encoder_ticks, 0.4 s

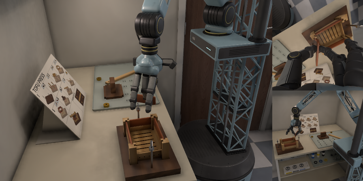R joints -31 36 15 100 -12 41 -6, 573 475 208, 4 6 -100, 54 84 7, 1, tips 0 -13 175, 30 95 177, 0 11 177, -30 95 176. Torso joints 581. Camera 752 1290 687, -13 -87 -48, -98 18 -4
1696,2462,2221,3185,1916,2516,1983,1,0,-13,175,30,95,177,0,11,177,-30,95,176,581

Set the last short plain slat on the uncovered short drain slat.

1667,2562,2278,3035,1865,2583,1832,0,0,5,167,30,94,177,0,-16,163,-30,94,176,581
